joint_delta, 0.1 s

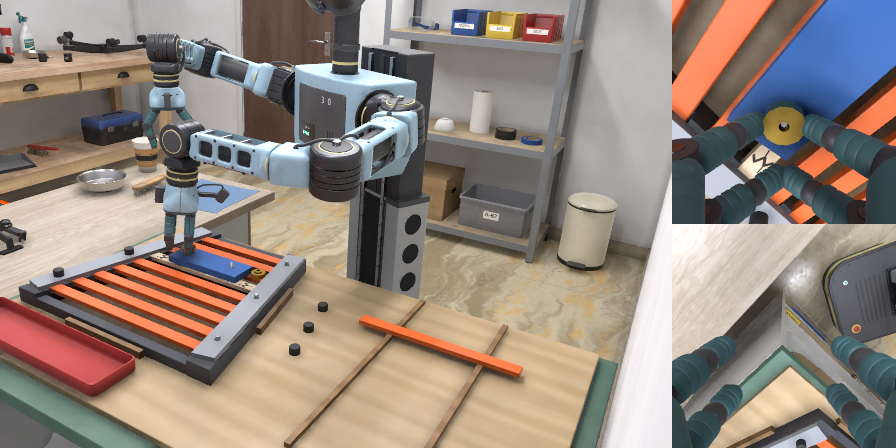R joints 112 64 -93 119 -74 100 75, 401 -241 198, 0 0 -100, -94 34 0, 60, tips 19 -38 131, 19 38 131, -19 37 131, -19 -38 131. L joints 82 31 -82 92 -100 90 126, 515 96 74, 8 -4 -100, 41 91 0, 19, tips 18 18 129, 19 -18 131, -19 -4 126, -19 4 125. Torso joints 658. Base. Camera 903 1178 587, -54 -75 -38, -82 57 4

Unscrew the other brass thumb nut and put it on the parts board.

R501501501501501501501500t500500500i500500501m500500500r500500500 L508498493498491515755485t501464475i499551450m500536463r500464464 B500500500
